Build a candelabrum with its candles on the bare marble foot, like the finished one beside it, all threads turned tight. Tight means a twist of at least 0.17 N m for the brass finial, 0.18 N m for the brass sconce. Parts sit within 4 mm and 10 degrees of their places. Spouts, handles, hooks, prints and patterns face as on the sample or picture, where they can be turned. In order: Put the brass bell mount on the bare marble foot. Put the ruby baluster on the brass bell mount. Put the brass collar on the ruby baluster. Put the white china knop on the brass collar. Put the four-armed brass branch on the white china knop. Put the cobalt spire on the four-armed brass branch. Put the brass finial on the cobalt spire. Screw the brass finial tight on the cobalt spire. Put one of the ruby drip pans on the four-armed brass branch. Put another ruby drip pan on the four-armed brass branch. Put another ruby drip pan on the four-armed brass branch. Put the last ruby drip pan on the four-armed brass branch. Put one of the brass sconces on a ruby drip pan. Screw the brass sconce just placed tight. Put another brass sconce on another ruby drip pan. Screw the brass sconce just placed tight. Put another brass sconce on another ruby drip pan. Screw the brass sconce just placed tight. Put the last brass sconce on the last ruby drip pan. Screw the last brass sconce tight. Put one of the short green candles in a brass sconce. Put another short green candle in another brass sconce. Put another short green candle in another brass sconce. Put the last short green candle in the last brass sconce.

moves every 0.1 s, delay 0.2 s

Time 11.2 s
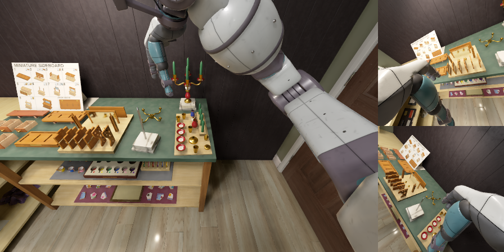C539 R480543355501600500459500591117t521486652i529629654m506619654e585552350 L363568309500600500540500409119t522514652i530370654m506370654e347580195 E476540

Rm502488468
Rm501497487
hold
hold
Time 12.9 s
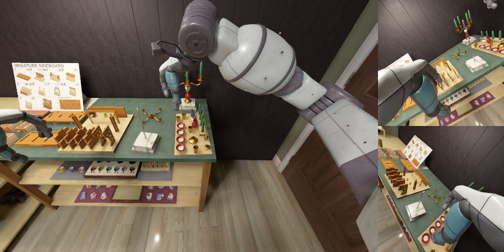C539 R485565364493600496453500589041t522513652i524593639m509555593e607559341 L382583326506599513492513401069t522487653i530398655m506398654e353594201 E476540

R506526512499498503500t501508493i501495500 L524531521505518499500t500498500i500503500m500502500
R506526512499498503500t500509498i500497500 L523533522505519499500t501484499i500511499m500505499
R507527512499498503500t500508499 L524536521505519498500t500499500i500501500m500501500
R506526511499499503500t500500501i500496499m500500499 L525539522505518498500t500502500
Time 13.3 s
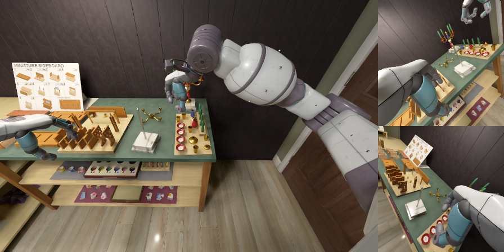C539 R487576369488599494451499587023t524526634i526585635m509555593e613566337 L392594335511598518467521408064t521485653i530400655m506400655e358603206 E476540

R506525511499498504500t500498500i500499500m500499500 L525541522505518499500
R506525512499498504500t500501500 L526541524505518499500
R506526513499498503500t500503499i500498500 L529537527505516499500t500501500
R506527512499499503500t501509497i501492497m500500497 L533533530504513499500
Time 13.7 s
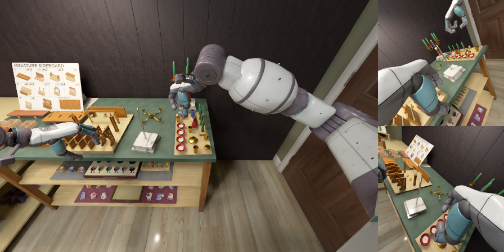C539 R489586373485598492449499586017t524530634i526581635m509554592e619570332 L402609344518596520445527421060t522482653i530402655m506401654e365611213 E476540

R507526512499499503500t500501500i500501500m500501500 L535525531503508499500
R508526511499498503500t500500501e512504490 L535518530501504500500
R508525510499498503500e511503491 L530510525501502500500
R509526510499498503500m500500501 L522507519
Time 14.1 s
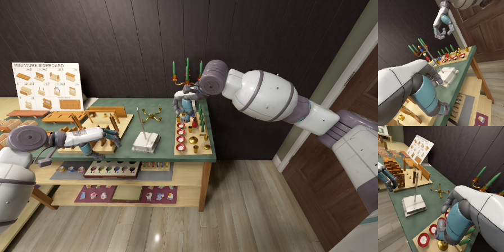C539 R491596378481598490447499585009t525536632i527577633m509554591e623574328 L413621354523595522432532434061t522483653i530402655m506401654e375618224 E476540

R509526510499499503500 L512503510
R511524509500499503500
R513524507500499502500 L499500500
R516523505500499501500
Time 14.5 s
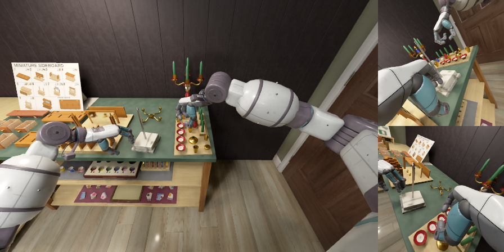C539 R495607382478597488445498583014t524534634i526582635m509555593e627575324 L425625364524595522430533436061t522483653i530401655m506401654e380620233 E476540

R518522504
R519522503
R517523502
R514524501
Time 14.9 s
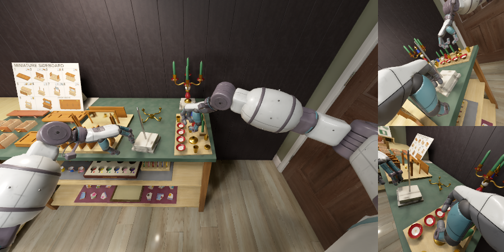C539 R501617385476596487444497583014t524534634i526582635m509554593e632576320 L425625364524594522430533436061t522483653i530401655m506401654e380620233 E476540

R509525500
R505524500e503502496
R502517500
hold
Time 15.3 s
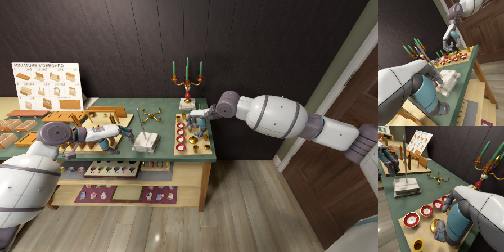C539 R507626386476596487444497583014t524534634i526582635m509554593e636577316 L425625364524594522430533436061t522483653i530401655m506401654e380620232 E476540

hold
hold
hold
L502501501
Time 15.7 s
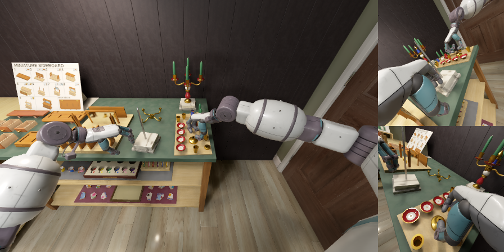C539 R507630385476596487444497583014t524534634i526582635m509554593e637577316 L425625364524594522430533436061t522483653i530401655m506401654e380620233 E476540

L504502502
L505503503
L504503503
L504503503
L505503503
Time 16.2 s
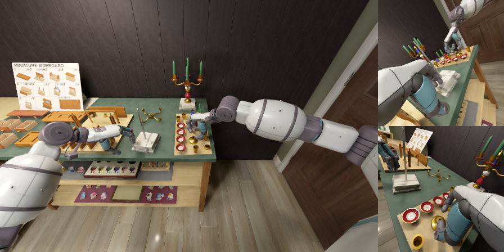C539 R507630385476596487444497583014t524534634i526582635m509554593e637577316 L426626365524594522430533436061t522483653i530401655m506401654e381620233 E476540

L505503503
L505503502
L505504502
L504504502
